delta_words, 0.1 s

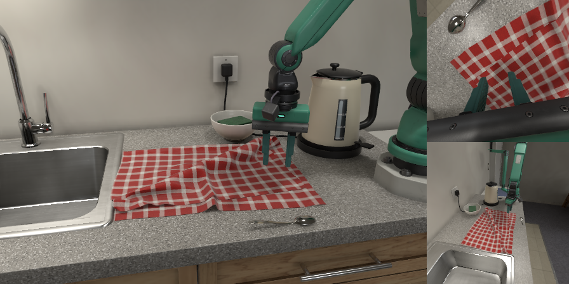R 135 319 666, -1 100 0, -98 -1 19, 36. Camera 400, 0 38 92, 100 1 0

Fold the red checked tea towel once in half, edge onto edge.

R right 58 down 13 away 18 cw 17
